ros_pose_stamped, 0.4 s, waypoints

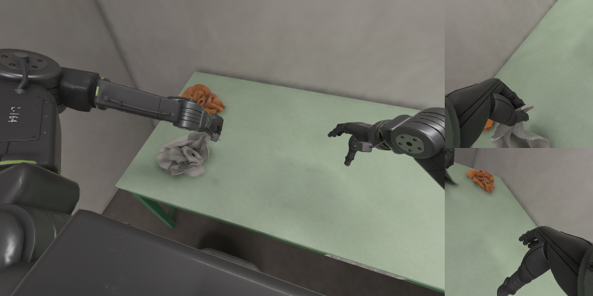R 505 -214 1023, 0 0 -100, 94 35 0, 81, tips 13 -11 103, 18 89 104, 3 90 105, -10 90 102, -23 85 87. L 506 163 941, 2 0 -100, -96 27 -2, 2, tips 12 -28 106, 18 -43 106, 4 -42 106, -11 -40 104, -23 -40 92. Base. Head 17 54. Camera 123 21 1435, 56 17 -81, 29 -96 0
right_pose: {position: {x: 0.5049, y: -0.2140, z: 1.0227}, orientation: {x: -0.571, y: -0.821, z: 0.002, w: 0.001}}
right_gripper: {position: 0.0806}
right_thumb: {thumb_x: 0.0130, thumb_y: -0.0111, thumb_z: 0.1031}
right_index: {index_x: 0.0181, index_y: 0.0891, index_z: 0.1041}
right_middle: {middle_x: 0.0033, middle_y: 0.0896, middle_z: 0.1052}
right_ring: {ring_x: -0.0104, ring_y: 0.0899, ring_z: 0.1023}
right_little: {little_x: -0.0230, little_y: 0.0853, little_z: 0.0871}
left_pose: {position: {x: 0.5059, y: 0.1629, z: 0.9410}, orientation: {x: -0.603, y: 0.798, z: -0.008, w: 0.007}}
left_gripper: {position: 0.0022}
left_thumb: {thumb_x: 0.0122, thumb_y: -0.0277, thumb_z: 0.1056}
left_index: {index_x: 0.0179, index_y: -0.0426, index_z: 0.1056}
left_middle: {middle_x: 0.0040, middle_y: -0.0424, middle_z: 0.1059}
left_ring: {ring_x: -0.0110, ring_y: -0.0402, ring_z: 0.1036}
left_little: {little_x: -0.0230, little_y: -0.0397, little_z: 0.0918}
base: {forward: 0.0000, left: 0.0000, turn_left: 0.000}
head: {pan: 0.299, tilt: 0.948}

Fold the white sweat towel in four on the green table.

right_pose: {position: {x: 0.5050, y: -0.2139, z: 1.0231}, orientation: {x: -0.571, y: -0.821, z: 0.002, w: 0.001}}
right_thumb: {thumb_x: 0.0124, thumb_y: -0.0108, thumb_z: 0.1026}
right_index: {index_x: 0.0180, index_y: 0.0884, index_z: 0.1042}
right_middle: {middle_x: 0.0033, middle_y: 0.0898, middle_z: 0.1052}
right_ring: {ring_x: -0.0101, ring_y: 0.0904, ring_z: 0.1025}
right_little: {little_x: -0.0229, little_y: 0.0872, little_z: 0.0860}
left_pose: {position: {x: 0.5046, y: 0.1490, z: 1.0071}, orientation: {x: -0.587, y: 0.809, z: -0.022, w: 0.017}}
left_gripper: {position: 0.0000}
left_thumb: {thumb_x: 0.0183, thumb_y: -0.0711, thumb_z: 0.0793}
left_index: {index_x: 0.0150, index_y: -0.0192, index_z: 0.0928}
left_middle: {middle_x: 0.0043, middle_y: -0.0292, middle_z: 0.0983}
left_ring: {ring_x: -0.0103, ring_y: -0.0377, ring_z: 0.1024}
left_little: {little_x: -0.0230, little_y: -0.0402, little_z: 0.0917}
base: {forward: -0.0001, left: -0.0001, turn_left: 0.000}
